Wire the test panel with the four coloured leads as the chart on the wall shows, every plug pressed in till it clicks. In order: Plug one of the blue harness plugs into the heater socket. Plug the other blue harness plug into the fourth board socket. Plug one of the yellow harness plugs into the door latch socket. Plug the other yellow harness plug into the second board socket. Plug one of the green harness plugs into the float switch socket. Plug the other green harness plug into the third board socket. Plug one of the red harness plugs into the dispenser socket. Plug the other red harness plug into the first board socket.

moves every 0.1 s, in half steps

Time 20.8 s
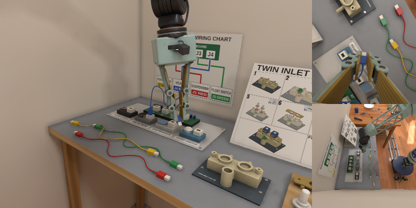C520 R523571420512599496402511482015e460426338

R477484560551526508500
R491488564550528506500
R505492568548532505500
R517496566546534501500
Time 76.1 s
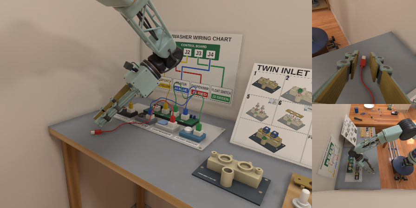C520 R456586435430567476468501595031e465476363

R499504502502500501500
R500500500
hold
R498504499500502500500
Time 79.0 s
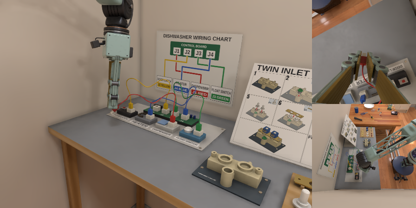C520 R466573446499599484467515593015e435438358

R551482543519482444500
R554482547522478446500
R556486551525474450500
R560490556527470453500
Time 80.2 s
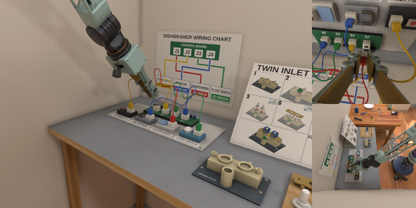C520 R501574479546575547426503567015e435433355

R511536509506484501500
R505526503503492502500
R499512502
R498506499
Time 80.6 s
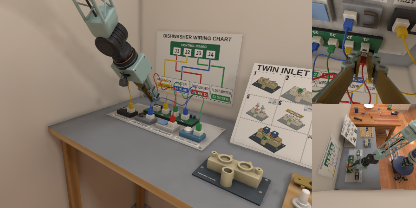C520 R503579481541574553421500562015e439436355

hold
hold
R502508501
R502516501
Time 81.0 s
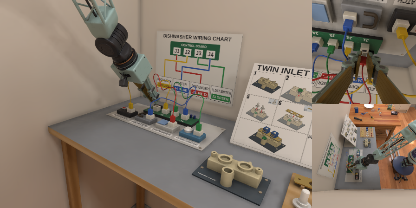C520 R503580481541575553421500562015e439436355

R502518501
R500514500
R498514499
R499518502
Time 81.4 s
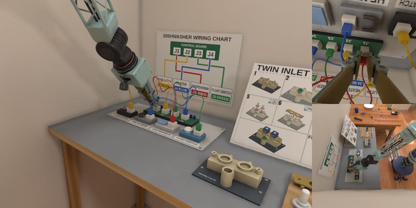C520 R503583481541574553421500561015e439438357

R500520500
R500524500
R500526500
R500530500
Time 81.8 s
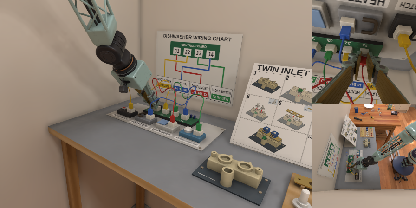C520 R503586481541574553421500562015e440440358

R500524500
hold
hold
R501512498
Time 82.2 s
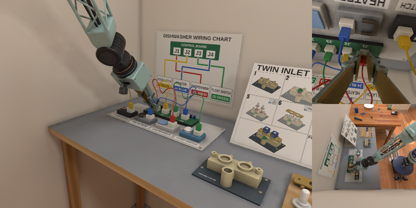C520 R503586481542573554421500562015e439440358

R500504500496500502515
R498502499
hold
hold
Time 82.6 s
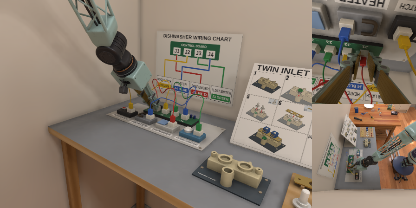C520 R502586481541575552421500562027e439440358

hold
hold
R501498498
R494486490
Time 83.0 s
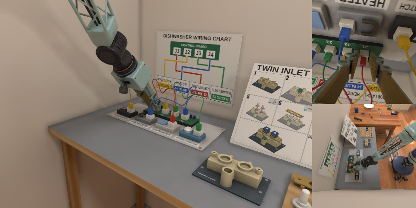C520 R503586480541575552421500562031e439440358

R484470479
R472452468
R467442458
R462426450
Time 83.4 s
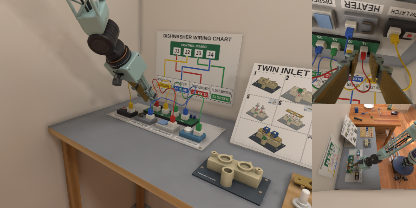C520 R497575474541574553421500562031e436430352

R458414445
R457412443
R458414441
R458414441
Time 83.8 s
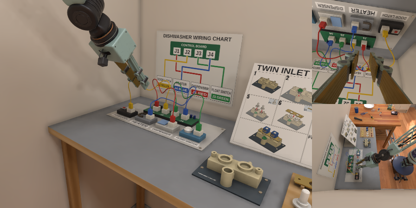C520 R488556463541574554421500561031e429412340

R457412443
R460420449
R466432455
R473448463
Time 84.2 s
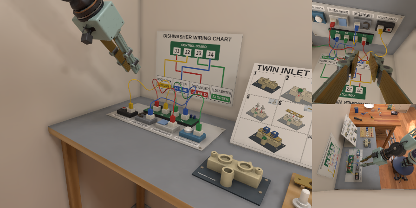C520 R480539453541574554421500561031e422397326

R481460473
R489478482
R494490490
R496496495
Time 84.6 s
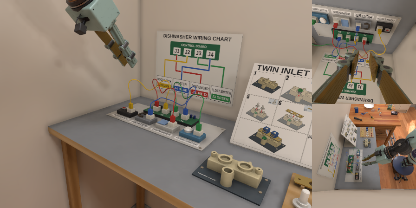C520 R478534449541574553421500562031e419392321

hold
hold
hold
hold
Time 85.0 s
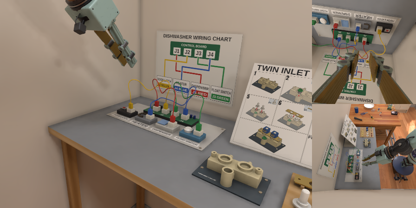C520 R478534449541575552421500562031e419392320

hold
hold
hold
hold
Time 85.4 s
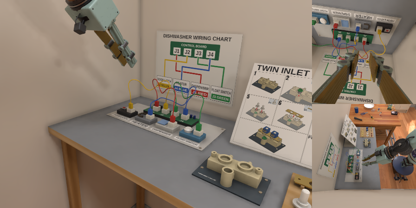C520 R478534449541575552421500562031e419392320

hold
hold
hold
hold
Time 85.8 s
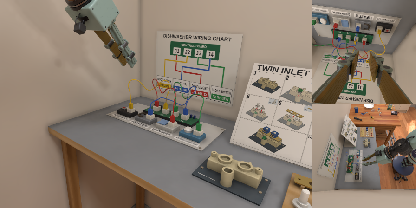C520 R478534449541575552421500562031e419392320

done
